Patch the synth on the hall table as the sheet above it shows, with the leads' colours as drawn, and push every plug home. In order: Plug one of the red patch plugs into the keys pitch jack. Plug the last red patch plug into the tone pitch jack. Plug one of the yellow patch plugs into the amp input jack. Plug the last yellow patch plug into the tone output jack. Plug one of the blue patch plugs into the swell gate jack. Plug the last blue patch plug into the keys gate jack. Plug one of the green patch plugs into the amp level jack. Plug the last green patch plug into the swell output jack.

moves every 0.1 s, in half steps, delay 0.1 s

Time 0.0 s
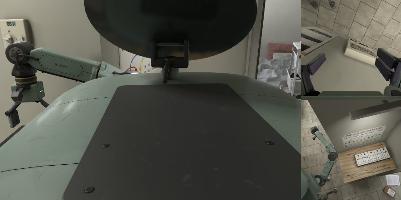C518 R399587447500600500400500502120e484557445

hold
E490504
E465515
E432529
E400543
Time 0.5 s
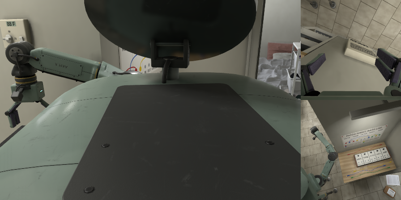C518 R399587447500600500400500502120e484557445

E382551
E383551
E403542
E436528
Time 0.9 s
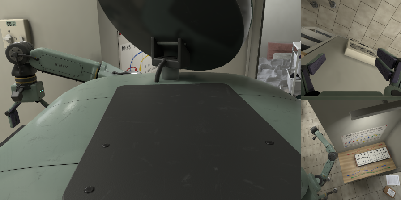C518 R399587447500600500400500502120e484557445

hold
hold
hold
hold
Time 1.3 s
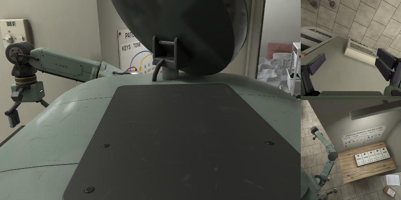C518 R399587447500600500400500502120e484557445

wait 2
E501500
E515500
E539500
E562500
E567500
